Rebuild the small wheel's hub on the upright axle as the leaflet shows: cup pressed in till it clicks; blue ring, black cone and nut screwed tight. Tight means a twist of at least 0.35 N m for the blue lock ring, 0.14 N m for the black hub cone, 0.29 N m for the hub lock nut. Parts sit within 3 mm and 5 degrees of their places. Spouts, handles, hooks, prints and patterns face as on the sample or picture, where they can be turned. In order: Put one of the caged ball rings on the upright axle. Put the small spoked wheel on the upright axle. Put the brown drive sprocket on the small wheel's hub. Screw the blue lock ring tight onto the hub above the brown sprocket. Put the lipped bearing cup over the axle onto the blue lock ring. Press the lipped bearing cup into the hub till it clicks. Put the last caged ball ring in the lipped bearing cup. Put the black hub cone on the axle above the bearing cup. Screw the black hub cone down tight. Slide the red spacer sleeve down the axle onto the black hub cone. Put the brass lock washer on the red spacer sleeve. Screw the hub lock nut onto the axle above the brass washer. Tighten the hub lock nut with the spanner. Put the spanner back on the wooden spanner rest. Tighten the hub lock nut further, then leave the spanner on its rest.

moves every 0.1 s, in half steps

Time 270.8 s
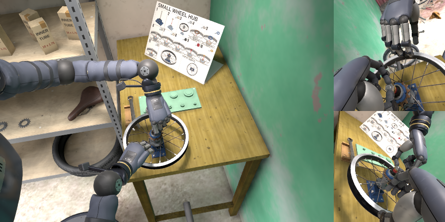C551 R465696360512594532535466587040t515520624i521575625m504574626r488575622l473577609e442672245 L479692387492600495473503596004t517467606i521441608m507455562r490458556l478459551e399650423

L500500498500590500500t503486492r499498499l500499499
L498500499500574500500
L498500499500544500500
hold
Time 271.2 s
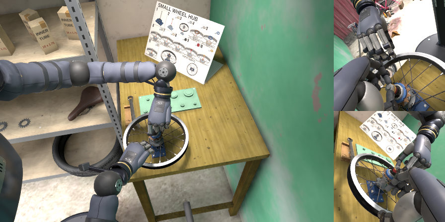C551 R465696360512594532535466587040t515520624i521575625m504574626r488575622l473577609e442672245 L479692387491600499517503598004t517467606i521441609m507455562r490457556l478458551e414648418

hold
Lt502489495i500513492
L498498500500496500500t501496498i500504498
L498494500500486498500t501501500i501499500
